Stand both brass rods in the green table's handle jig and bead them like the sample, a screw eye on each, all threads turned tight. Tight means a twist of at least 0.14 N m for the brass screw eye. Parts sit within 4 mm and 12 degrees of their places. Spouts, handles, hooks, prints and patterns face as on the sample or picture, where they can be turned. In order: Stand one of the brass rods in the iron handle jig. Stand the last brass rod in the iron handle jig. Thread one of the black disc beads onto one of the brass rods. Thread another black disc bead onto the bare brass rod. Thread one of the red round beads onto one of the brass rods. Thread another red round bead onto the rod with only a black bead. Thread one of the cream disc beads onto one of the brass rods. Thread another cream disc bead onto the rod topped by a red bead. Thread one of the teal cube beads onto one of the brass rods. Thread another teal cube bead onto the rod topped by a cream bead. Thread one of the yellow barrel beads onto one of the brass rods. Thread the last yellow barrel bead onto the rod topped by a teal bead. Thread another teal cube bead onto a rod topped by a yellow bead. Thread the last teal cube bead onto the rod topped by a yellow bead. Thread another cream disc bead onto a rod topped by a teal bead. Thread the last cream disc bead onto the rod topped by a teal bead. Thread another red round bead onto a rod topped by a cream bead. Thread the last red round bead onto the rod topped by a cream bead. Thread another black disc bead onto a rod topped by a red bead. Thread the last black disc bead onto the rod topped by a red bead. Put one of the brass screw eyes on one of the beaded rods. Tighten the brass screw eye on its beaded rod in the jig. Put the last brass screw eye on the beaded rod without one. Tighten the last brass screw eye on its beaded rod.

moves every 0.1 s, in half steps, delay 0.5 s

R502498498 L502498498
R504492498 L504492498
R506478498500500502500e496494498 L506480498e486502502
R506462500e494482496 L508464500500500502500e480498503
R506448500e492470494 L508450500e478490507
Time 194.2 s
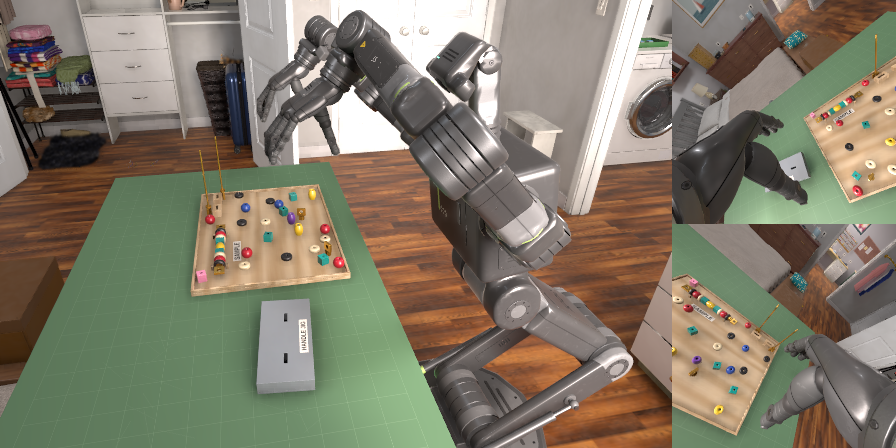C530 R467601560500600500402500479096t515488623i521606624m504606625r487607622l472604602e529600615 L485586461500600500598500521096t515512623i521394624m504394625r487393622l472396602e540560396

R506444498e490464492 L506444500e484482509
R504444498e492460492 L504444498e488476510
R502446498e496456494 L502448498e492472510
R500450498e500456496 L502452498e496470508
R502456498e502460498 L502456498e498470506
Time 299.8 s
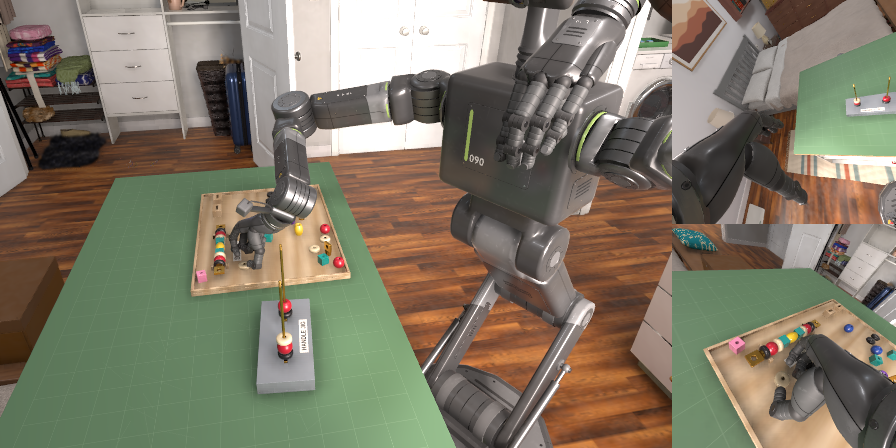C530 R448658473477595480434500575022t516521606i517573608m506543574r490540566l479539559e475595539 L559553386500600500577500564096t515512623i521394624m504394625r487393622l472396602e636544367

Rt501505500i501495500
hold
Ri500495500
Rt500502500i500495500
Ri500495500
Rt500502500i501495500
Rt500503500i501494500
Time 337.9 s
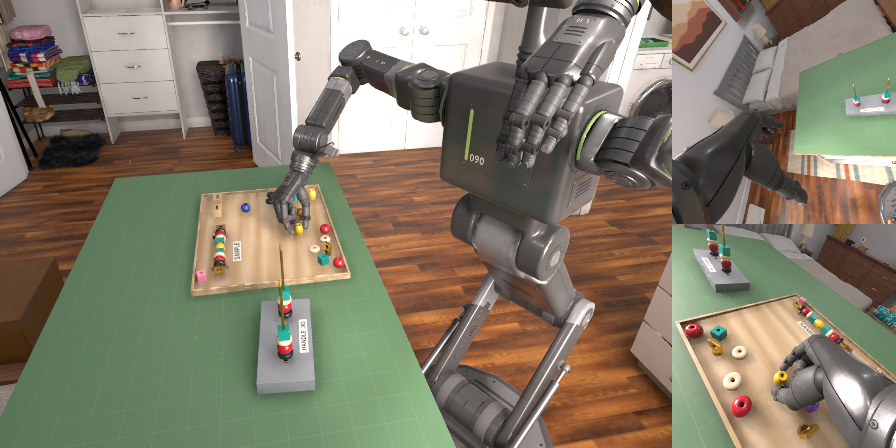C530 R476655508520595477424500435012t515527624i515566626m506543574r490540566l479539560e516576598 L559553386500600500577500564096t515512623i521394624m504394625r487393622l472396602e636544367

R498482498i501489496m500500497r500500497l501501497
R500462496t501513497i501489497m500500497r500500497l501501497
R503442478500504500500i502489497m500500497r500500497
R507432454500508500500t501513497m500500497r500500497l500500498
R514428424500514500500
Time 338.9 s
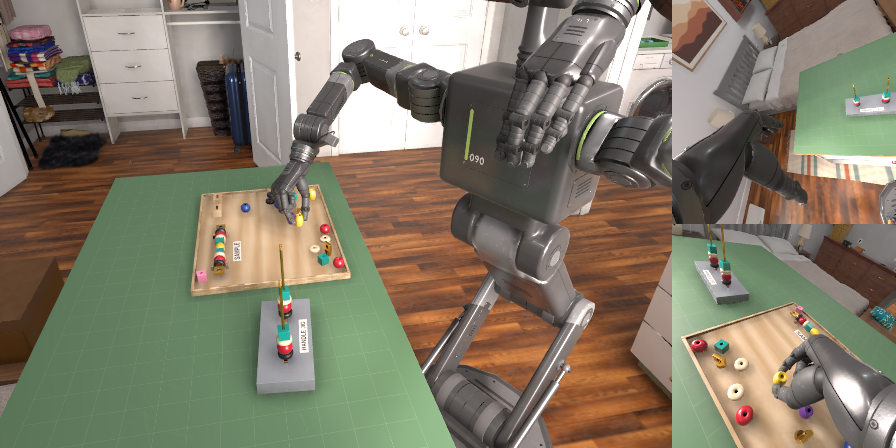C530 R477646505520595476423500436008t515529624i516561626m506544569r490540560l479540555e517575599 L559553386500600500577500564096t515512623i521394624m504394625r487393622l472396602e636544367

R521434399500520500500
R521434399500520500500m500501499r500502499l500501499e408480367
R519434399500520500500
R517436398500520500500
R513444394500520500500
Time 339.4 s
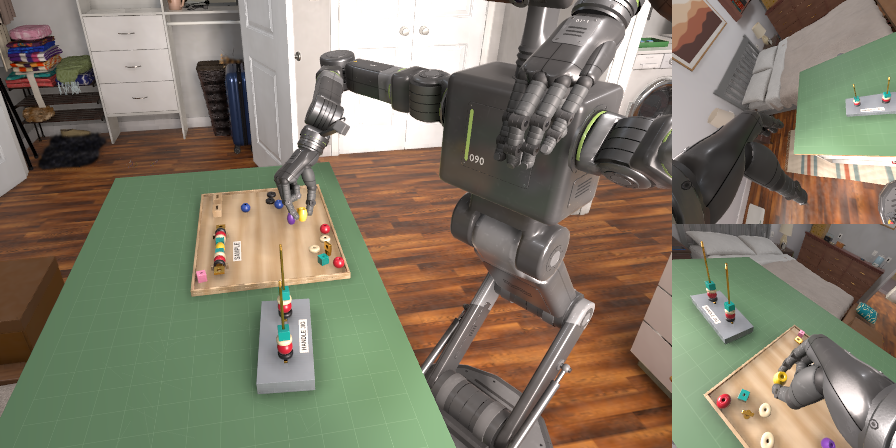C530 R481630482516595474414500449008t515529624i516561626m506544565r490541557l478541552e499579586 L559553386500600500577500564096t515512623i521394624m504394625r487393622l472396602e636544367

R505450390500520500500e465464351
R494464388500520500500e480468359
R482476385500520500500e492474368
R474490385500520500500e502486378
R468496387498520500500e510494384
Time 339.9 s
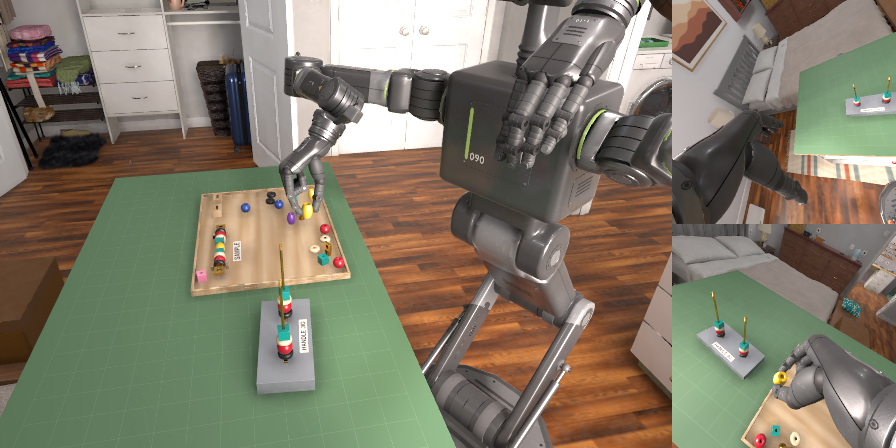C530 R486614458511595471407500464009t515529624i516561626m506545563r490543556l478542551e478575555 L559553386500600500577500564096t515512623i521394624m504394625r487393622l472396602e636544367

R469500393498518500500e515498394
R473504401498514502500e521500401
R485504419500508502500e521502421
R492506440e518502441
R497504468498502500500
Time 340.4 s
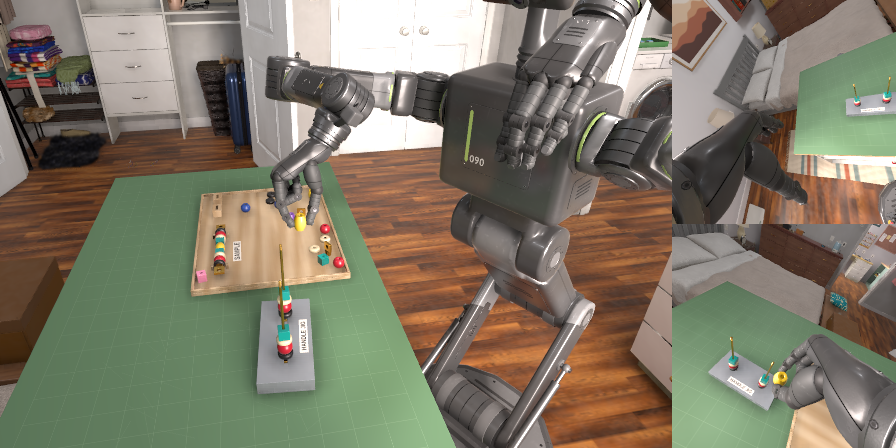C530 R483606430506595471402500480009t515529624i516561626m506545563r490543556l478542551e473569522 L559553386500600500577500564096t515512623i521394624m504394625r487393622l472396602e636544367

hold
Rt502513496
hold
hold
hold
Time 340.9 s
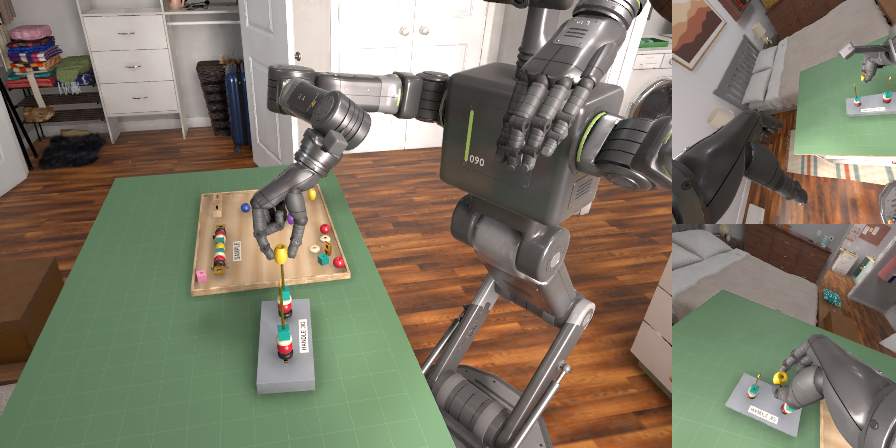C530 R478607408503595470400500490009t515529624i516561626m506545563r490543556l478542551e477568500 L559553385500600500577500564096t515512623i521394624m504394625r487393622l472396602e636544367

hold
R502498506
hold
hold
hold
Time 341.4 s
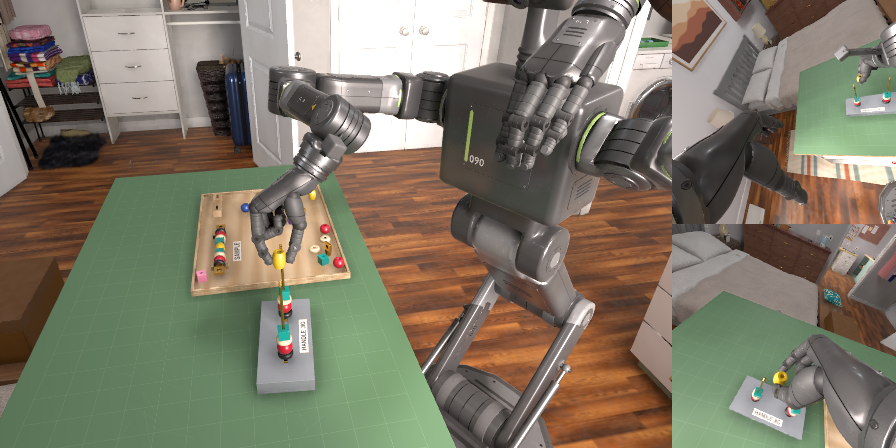C530 R478607406503595469400500491008t515529624i516561626m506545563r490543556l478542551e477568499 L559553386500600500577500564096t515512623i521394624m504394625r487393622l472396602e636544367

hold
R500500486
R501502472
R501506468
R501508478
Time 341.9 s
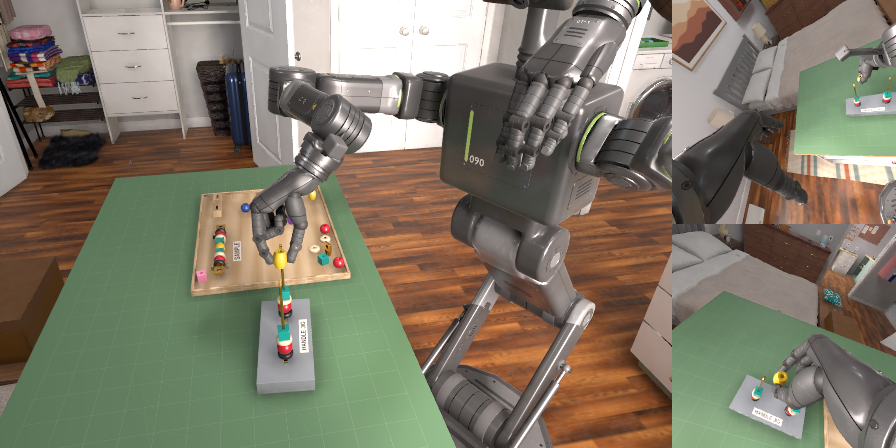C530 R478607406503595469400500491008t515529624i516561626m506545563r490543556l478542551e477568499 L559553386500600500577500564096t515512623i521394624m504394625r487393622l472396602e636544367

R500508490
R498508500
R498510504
R500512504
R502510502
R500504502
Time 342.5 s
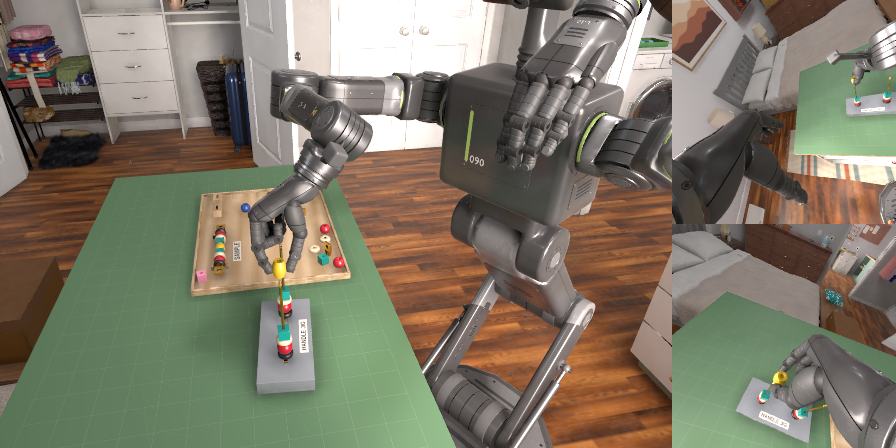C530 R478608401503595469400500491008t515529624i516561626m506545563r490543556l478542551e479569494 L559553385500600500577500564096t515512623i521394624m504394625r487393622l472396602e636544367

hold
hold
hold
hold
R500522504
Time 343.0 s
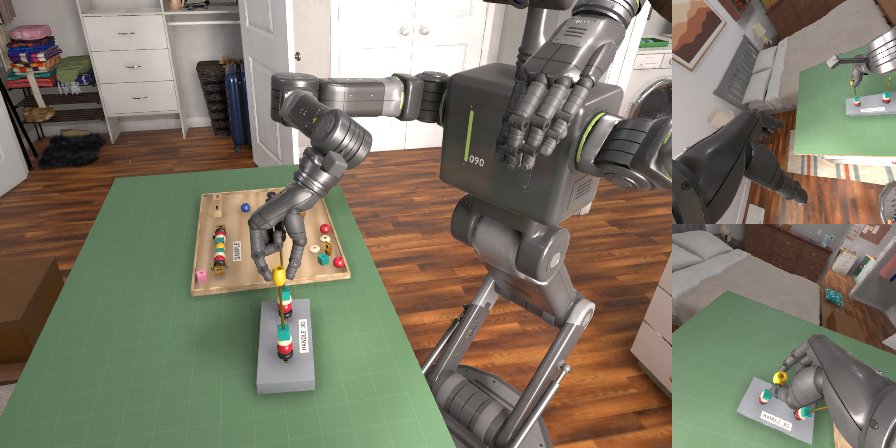C530 R478611401503595469400500491008t515529624i516561626m506545563r490543556l478542551e479571494 L559553386500600500577500564096t515512623i521394624m504394625r487393622l472396602e636544367

R500548502
R500576502e498530500
R500582502e500536496
R502578504e500536498
R502564504
R500536502
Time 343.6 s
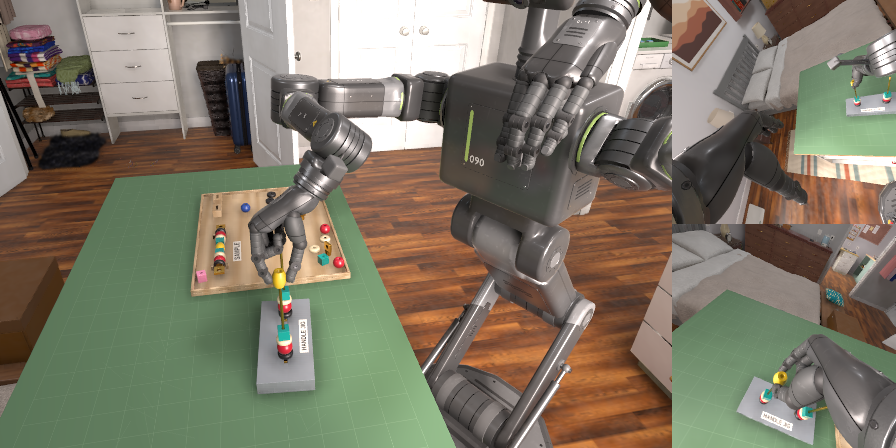C530 R478614401503595469400500491008t515529624i516561626m506545563r490543556l478542551e479571494 L559553386500600500577500564096t515512623i521394624m504394625r487393622l472396602e636544367

hold
hold
hold
hold
hold
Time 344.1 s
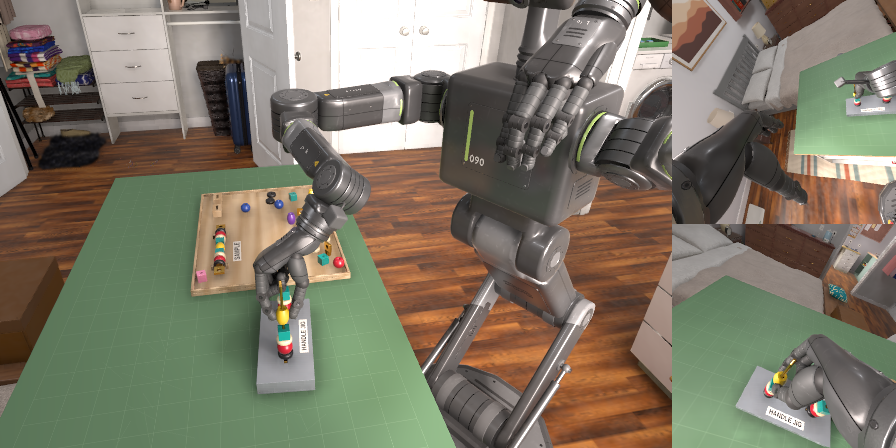C530 R478632401503595469400500491008t515529624i516561626m506545563r490543556l478542551e479580494 L559553386500600500577500564096t515512623i521394624m504394625r487393622l472396602e636544367

R500500502t501506499i500494499
R500502502t500499500i500499500
R500504504i500501500
R500504504t500499500
R500504504t500499500i500502500
R500498504t500497500i500503500
R500474512t500494500i500508499m500498503r500498504l500498503
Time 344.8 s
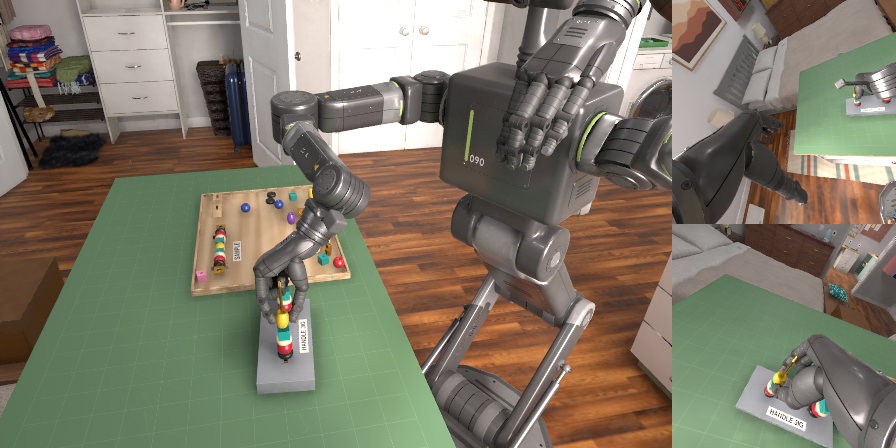C530 R478632400503595469400500491009t515529624i516561626m506545563r490543556l478542551e479581494 L559553386500600500577500564096t515512623i521394624m504394625r487393622l472396602e636544367

R497442518t500496500m500498505l500499503
R497410518t500499500i499504500m500499508r500498507l501498506
R499394518500498500500r500500504l501500503e495444516
R501398534500494500500m500501505r500500504l500500503e491444534
R500410558500488500500m500500502l500500502e484452560
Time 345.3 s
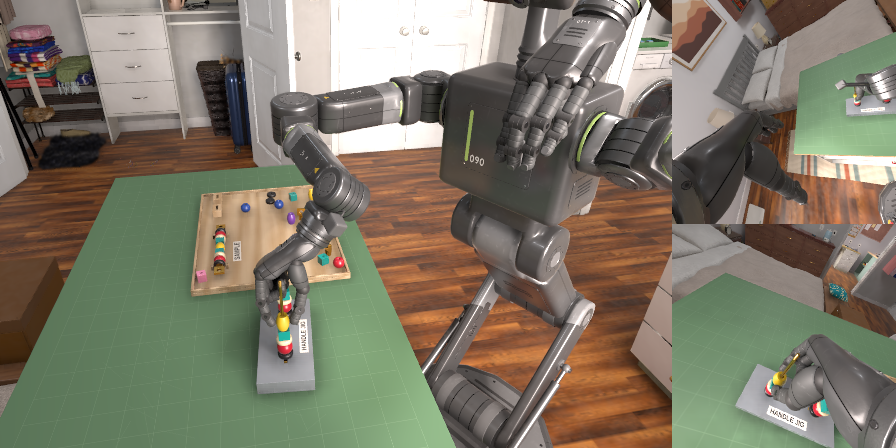C530 R478634401503595469400500491013t515526624i516564626m506545563r490543556l478542551e479582494 L559553386500600500577500564096t515512623i521394624m504394625r487393622l472396602e636544367

R499440588500480500500m500500502r500500502e477476589
R499466608500474500500m500500502r500500502e474492619
R500488620500472500500l500500501e480502635
R502494620500472498500r500499501
R502504618502472498500l501499501
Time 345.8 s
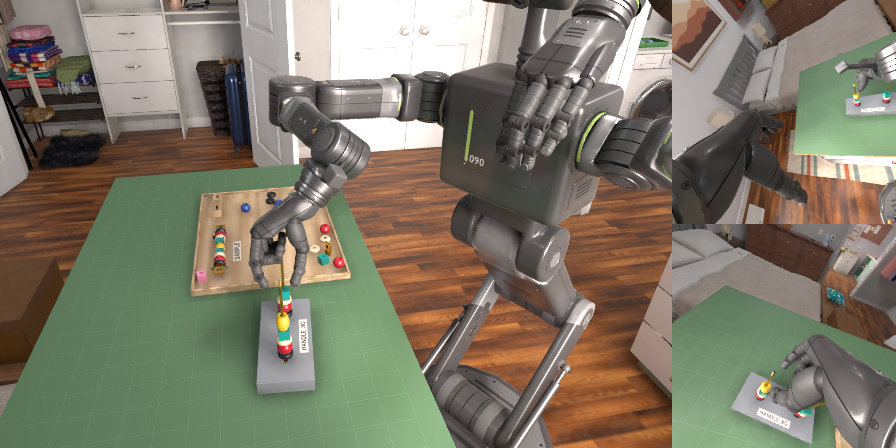C530 R478614405503595469401500489019t515523624i515571626m506543572r490541563l478540557e477572498 L559553385500600500577500564096t515512623i521394624m504394625r487393622l472396602e636544367

R500516618502472500500
R500524616502472500500
R500530616500472500500
R500534614500470498500
R500536614500472498500
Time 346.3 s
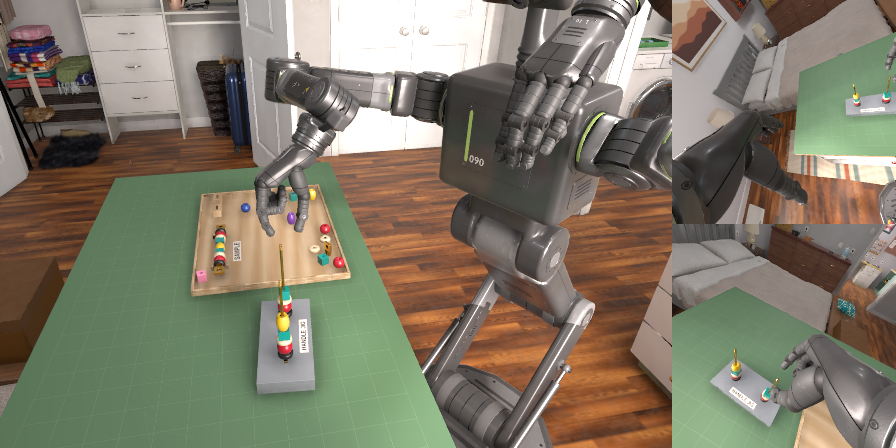C530 R478606429509595470405499470019t515523624i515571626m506543574r490541566l478540559e473569526 L558553386500600500577500564096t515512623i521394624m504394625r487393622l472396602e636544367

R500536612500472500500
R500536614500472500500
R500536612502472500500
R500536612502472500500
R501536610500472500500
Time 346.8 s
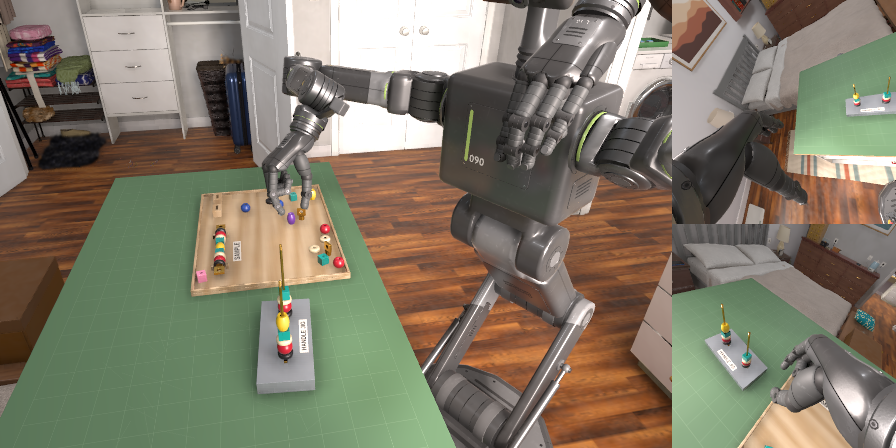C530 R479612457516595473414500448019t515523624i515571626m506543574r490540566l479539559e480576561 L559553386500600500577500564096t515512623i521394624m504394625r487393622l472396602e636544367

R499536610500472500500e604502569
R499536610500472500500e596506553
R499534610502470500500e589510545
R500536612502470500500
R501536610502470500500
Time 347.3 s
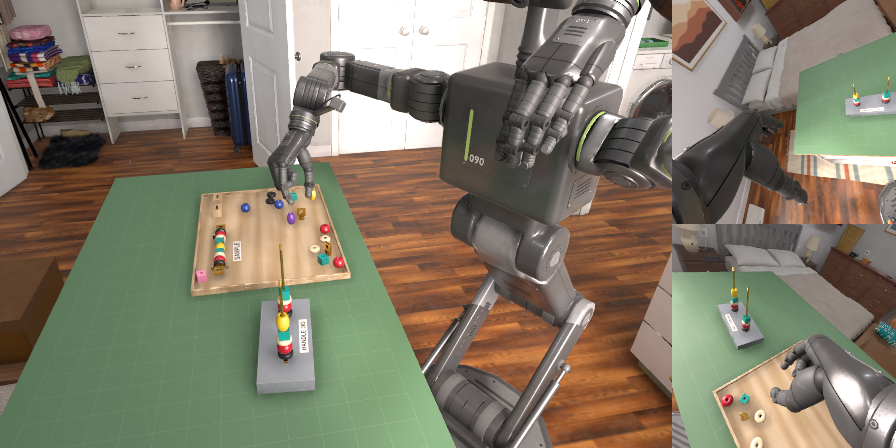C530 R480621485521595478428500430019t515523624i515571626m506543574r490540566l479539559e503579590 L559553386500600500577500564096t515512623i521394624m504394625r487393622l472396602e636544367

R501538610502470500500
R501536610500470500500
R501534608500470500500e540516509
R501536608502472500500e534520507
R501538606502472500500
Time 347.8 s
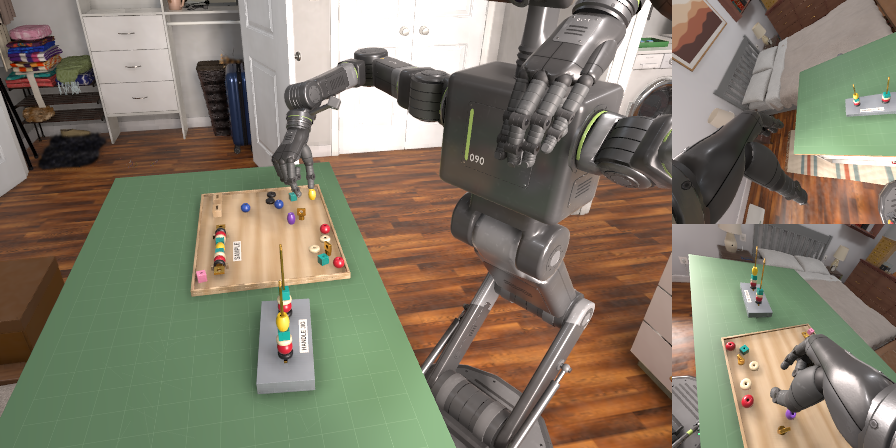C530 R481629512526595483446500416019t515523624i515571626m506543574r490540566l479539559e526580603 L559552386500600500577500564096t515512623i521394624m504394625r487393622l472396602e636544367

R501538598502476500500
R500544578502482500500
R500546554502490500500
R499532526
hold
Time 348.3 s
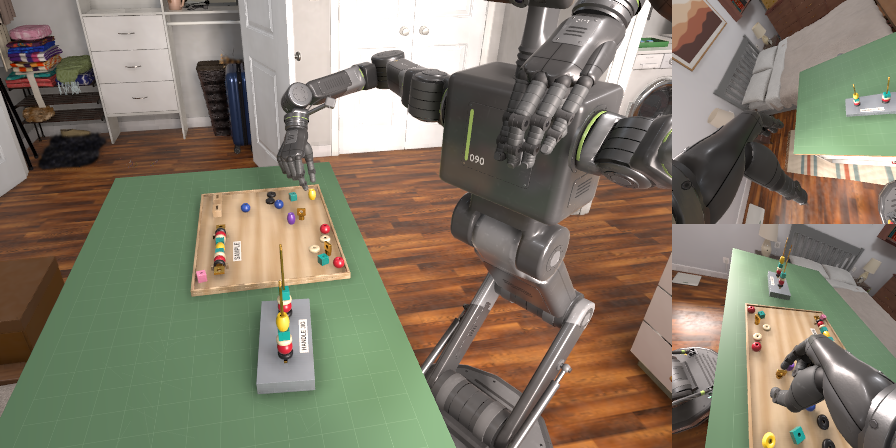C530 R482638539529595489467499405019t515523624i515571626m506543574r490540566l479539559e538583606 L559553386500600500577500564096t515512623i521394624m504394625r487393622l472396602e636544367

hold
hold
hold
hold
hold
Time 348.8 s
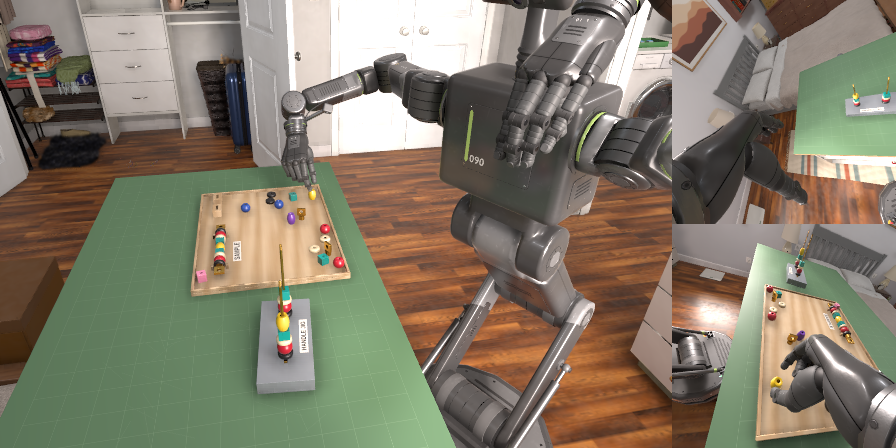C530 R482648557530595493479500402019t515523624i515571626m506543574r490540566l479539559e540585606 L559553386500600500577500564096t515512623i521394624m504394625r487393622l472396602e636544367

R498498494
hold
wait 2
R498508498
R498520498
R498528498
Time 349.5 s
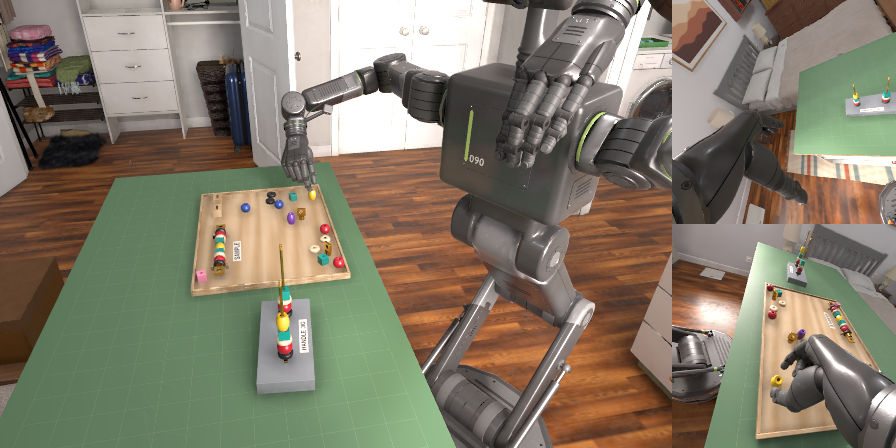C530 R482649556530595494480500402019t515523624i515571626m506543574r490540566l479539559e540585606 L559553386500600500577500564096t515512623i521394624m504394625r487393622l472396602e636544367

R498528498
R498522498
R498516498
R500508498
hold
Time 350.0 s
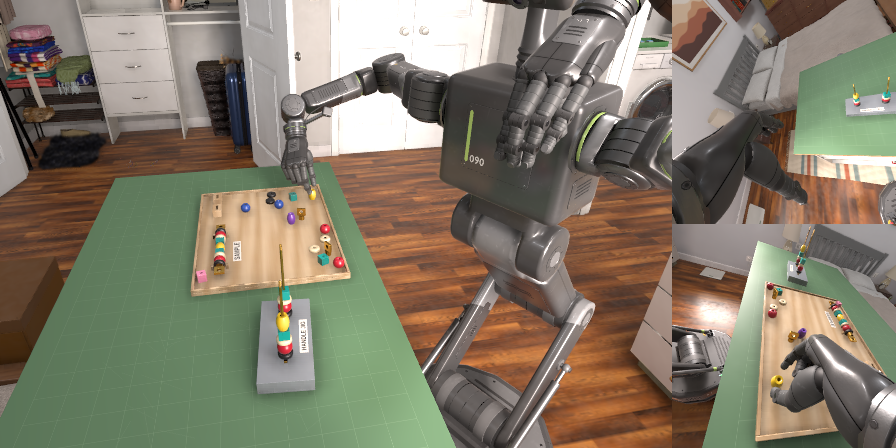C530 R482651556530595494480500402019t515523624i515571626m506543574r490540566l479539559e539585606 L559553386500600500577500564096t515512623i521394624m504394625r487393622l472396602e636544367

hold
hold
Rt500505500i500493500
hold
Rt500505500i501492499
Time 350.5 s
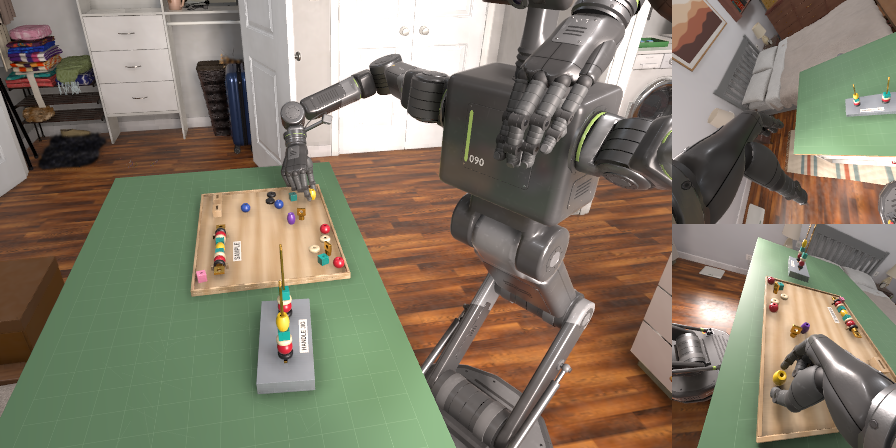C530 R482655556530595494480500402019t515523624i515571626m506543574r490540566l479539559e537586606 L559553386500600500577500564096t515512623i521394624m504394625r487393622l472396602e636544367

Rt500504500i501492500
Rt500504500
Rt500504499i500496499
Rt501508497i501493496m500500497r500500498l500501498
Rt501512496i502489495r500500497l500500497
R498488498m500500497r500500497l501500497
R498470498m500500497r500500497l501500498
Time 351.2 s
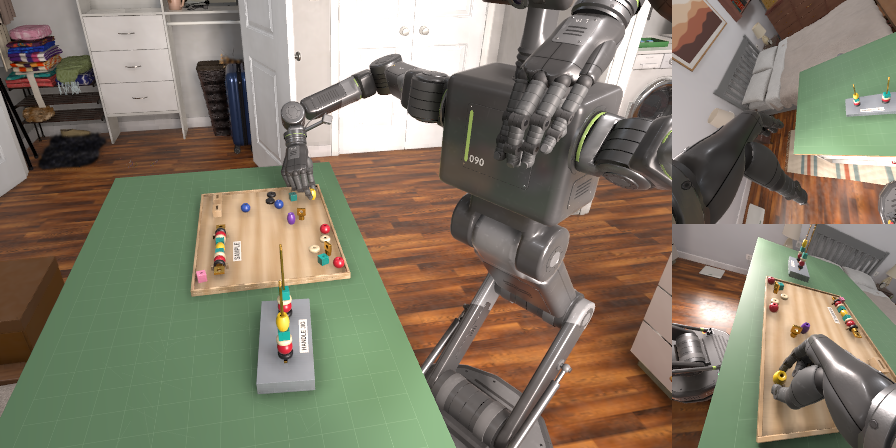C530 R482655556530595494480500402010t515528625i515563626m506543574r490540566l479539559e538585606 L559553386500600500577500564096t515512623i521394624m504394625r487393622l472396602e636544367

R499452482500502500500m500500497r500500497l501501498
R497444456500508500500m500500497r500500497l500500498
R494444424500516500500
R491450400500522500500m500500497r500500497l500500498e486492498
R492456386500526500500e478496495
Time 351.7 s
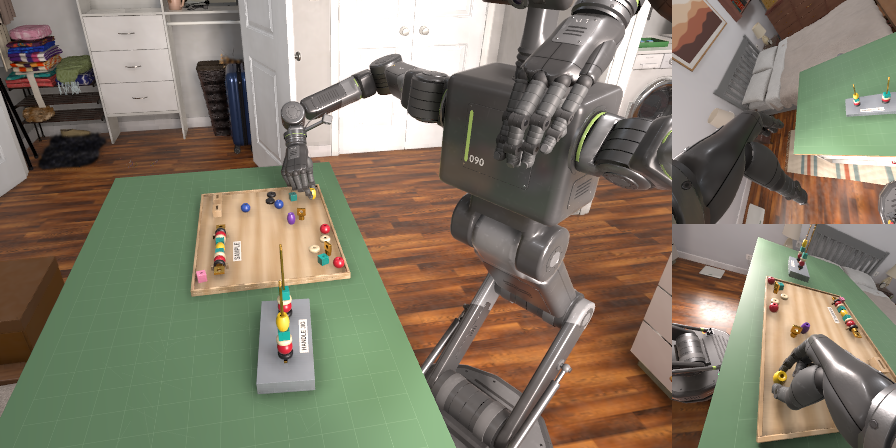C530 R482655556530595494480500402008t515529624i516561625m507544572r490540563l479539557e538585606 L559553386500600500577500564096t515512623i521394624m504394625r487393622l472396602e636544367

R490458382500526500500m500500497r500501498l500501498
R492458382500528500500
R492458382498528500500m500501498r500501499l500501499
R492458382498528500500
R492458382498526500500m500501498r499501499l500501499
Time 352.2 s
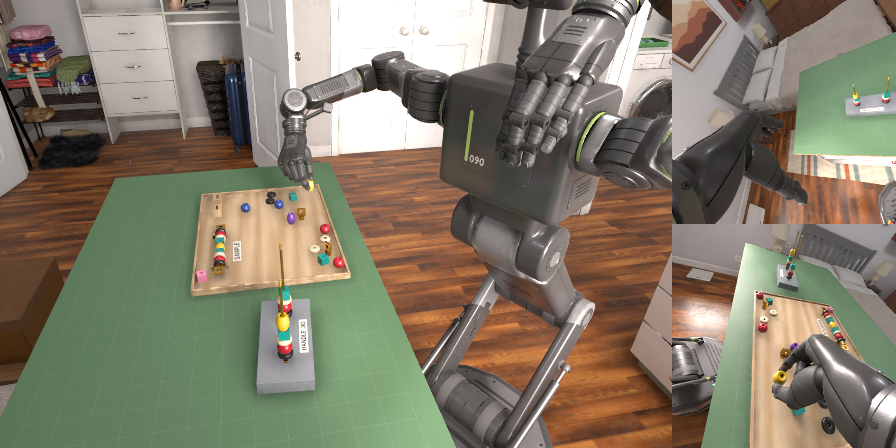C530 R481643544529595491471500404008t515529624i516561625m507544567r490540559l479540554e537583606 L559553386500600500577500564096t515512623i521394624m504394625r487393622l472396602e636544367

R492458382500526500500
R492458382500528500500
R492458382498528500500r500502499
R492458382498528500500
R492458384498528500500
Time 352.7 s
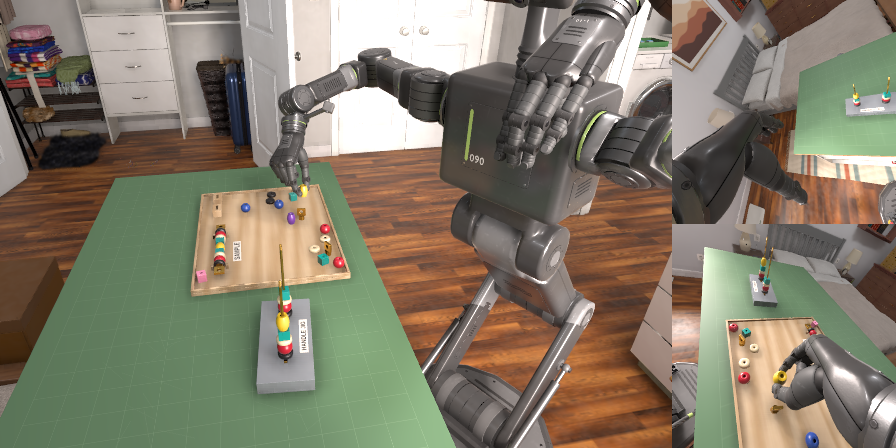C530 R479633516527595485451500413008t515529624i516561625m507545564r491541557l478541552e526580603 L559553386500600500577500564096t515512623i521394624m504394625r487393622l472396602e636544367

R490458382500528500500
R490458384500528500500
R492458382500528500500e412484383
R492458382498528500500
R492458382500528500500
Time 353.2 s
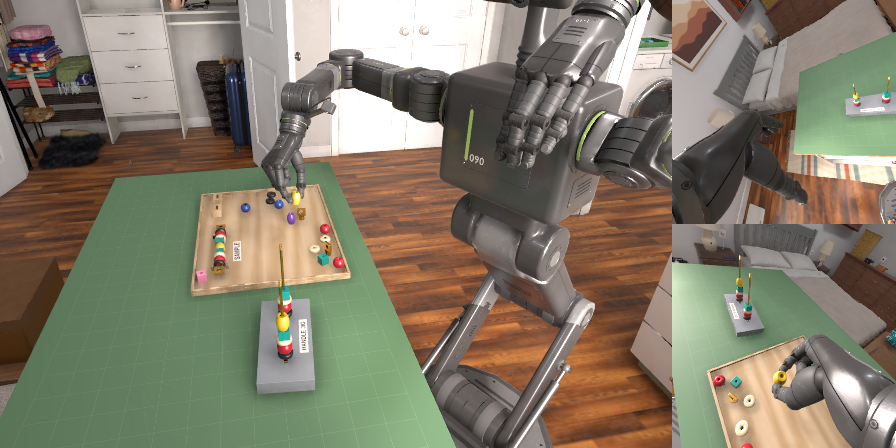C530 R476624488523595480433500425009t515529624i516561625m507545562r490543556l478542551e504578591 L559553386500600500577500564096t515512623i521394624m504394625r487393622l472396602e636544367

R494460386500526500500
R497464390500524500500
R501478406498518500500
R504490424
R506498450e494492448
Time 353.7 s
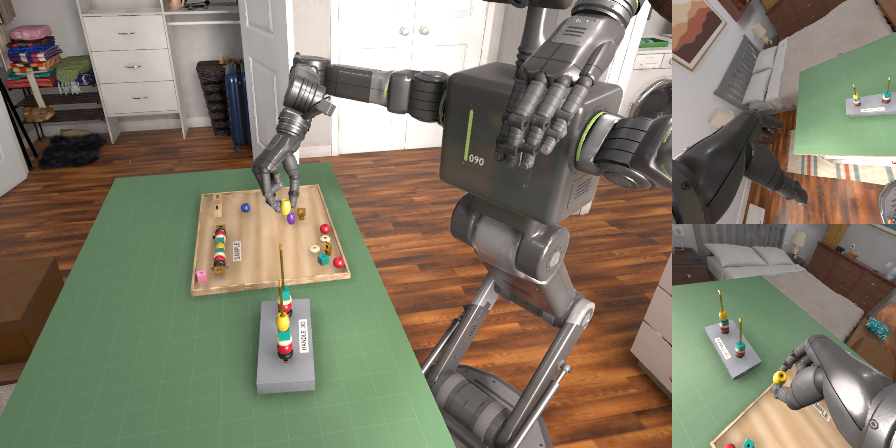C530 R474614459518595475418500442009t515529624i516561625m507545562r490543556l478542551e482576565 L559553386500600500577500564096t515512623i521394624m504394625r487393622l472396602e636544367

hold
hold
hold
hold
hold
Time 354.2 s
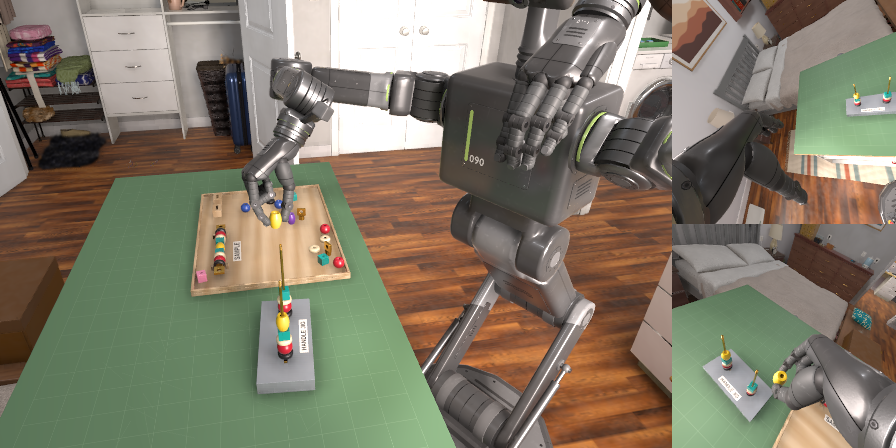C530 R473607434514595472410500457009t515529624i516561625m507545562r490543556l478542551e473572536 L559553386500600500577500564096t515512623i521394624m504394625r487393622l472396602e636544367

R500500500
R504500492
R509502480
R513506472
R511508476
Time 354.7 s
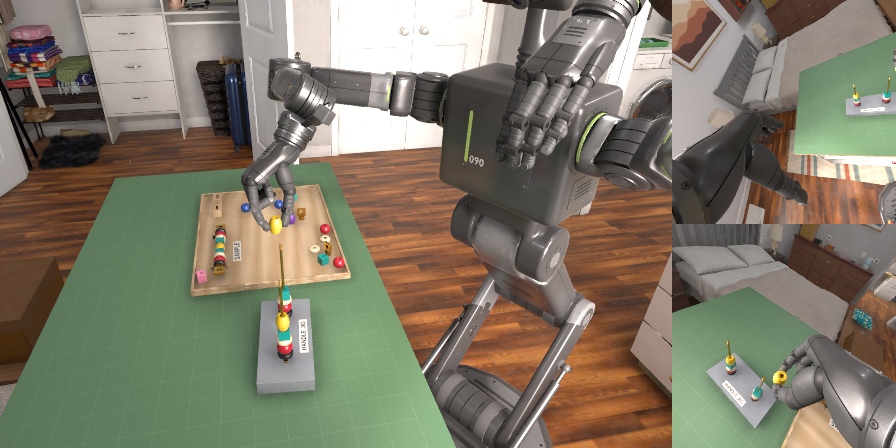C530 R473607432513595472410500457009t515529624i516561625m507545562r490543556l478542551e473572533 L559553386500600500577500564096t515512623i521394624m504394625r487393622l472396602e636544367

R509508484
R502508494500502500500
R500510500
R500514502
R500512502
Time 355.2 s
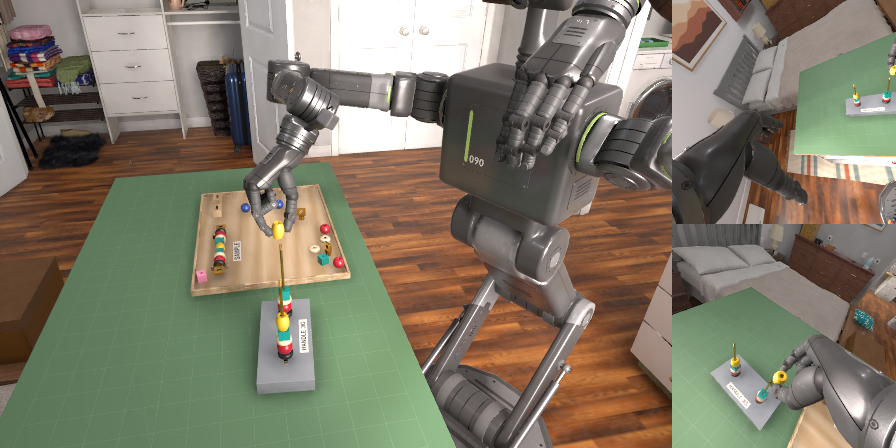C530 R475608428513595472410500457009t515529624i516561625m507545562r490543556l478542551e472572530 L559553386500600500577500564096t515512623i521394624m504394625r487393622l472396602e636544367

R500508502
hold
hold
hold
hold
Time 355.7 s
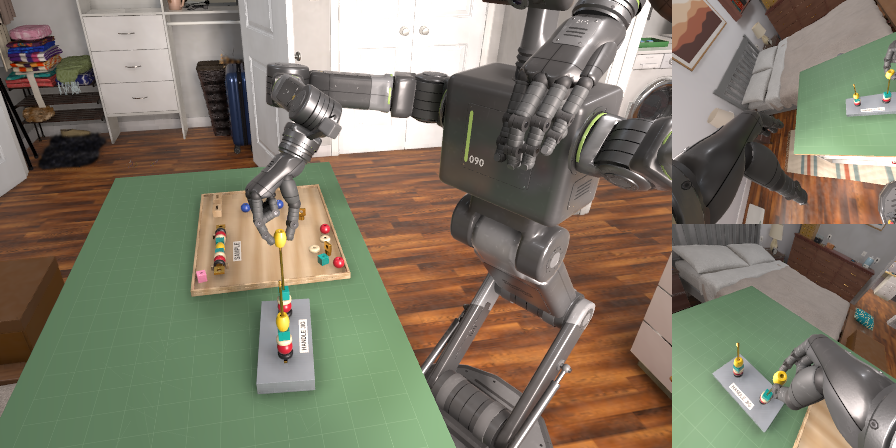C530 R476611426513595472410500457009t515529624i516561625m507545562r490543556l478542551e472573527 L559553386500600500577500564096t515512623i521394624m504394625r487393622l472396602e636544367

R500498504
R500498506
hold
R500498504
Rt502512497i501490497
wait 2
R500522502
